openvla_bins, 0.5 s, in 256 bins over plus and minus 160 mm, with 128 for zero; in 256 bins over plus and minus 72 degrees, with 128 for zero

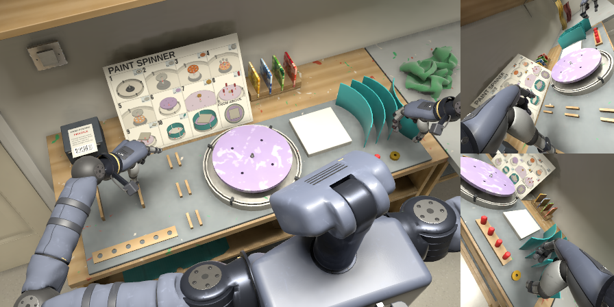R 512 -60 1319, 3 58 82, -68 -58 44, 44, tips 15 17 124, 24 76 126, 6 76 126, -10 40 67, -22 39 60. L -225 38 1231, 16 39 91, -51 82 -26, 72, tips 15 13 123, 16 -105 124, 6 -43 74, -10 -40 67, -21 -39 60. Base. Camera 1199, -3 -58 -82

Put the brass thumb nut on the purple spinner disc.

128 127 127 129 149 157 116 128 128 128 128 128 128 128 128 128 128 128 128 128 128 128 128 128 128 128 128 128 192 128 128 128 128 128 128 128 128 128 128 128 128 128 128 128 128 128 128
